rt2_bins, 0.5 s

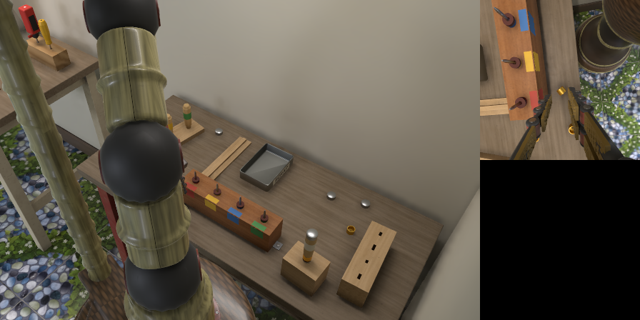R 270 356 906, 11 -11 -99, -98 -17 -9, 31. Camera -124 -368 1871, 46 53 -72, 76 -65 1

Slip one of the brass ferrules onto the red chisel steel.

0 124 133 115 111 133 195 195
